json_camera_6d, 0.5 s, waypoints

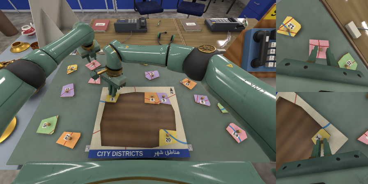R -129 8 534, -21 74 64, -80 -50 32, 10. L -290 -208 671, -23 28 93, 77 -54 35, 28. Base. Head 0 57. Camera 500, 0 -54 -84
{"right": {"position": [-0.129, 0.008, 0.534], "rotation": [-0.563, 0.448, -0.695, -0.801, -0.504, 0.324], "gripper": 0.010}, "left": {"position": [-0.290, -0.208, 0.671], "rotation": [-0.600, -0.794, 0.094, 0.766, -0.538, 0.351], "gripper": 0.028}, "base": [0.000, 0.000, 0.000], "head": [-0.001, 0.995]}

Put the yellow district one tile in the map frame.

{"right": {"position": [-0.129, 0.011, 0.537], "rotation": [-0.567, 0.435, -0.700, -0.795, -0.511, 0.327], "gripper": 0.000}, "left": {"position": [-0.289, -0.199, 0.677], "rotation": [-0.609, -0.786, 0.103, 0.761, -0.543, 0.353], "gripper": 0.028}, "base": [0.000, 0.000, 0.000], "head": [-0.002, 0.995]}
